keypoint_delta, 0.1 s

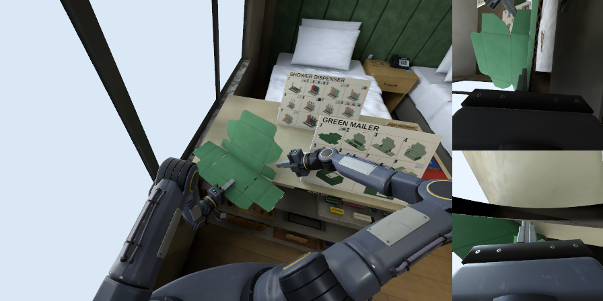R 246 676 538, -62 66 42, 49 75 -46, 0. L 26 724 474, 68 0 73, 0 100 0, 3. Base. Head -12 47. Camera 726, 0 73 68, 100 0 0

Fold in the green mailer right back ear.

R498500502496496496496497496 L500500499500496500500505500 B500500500
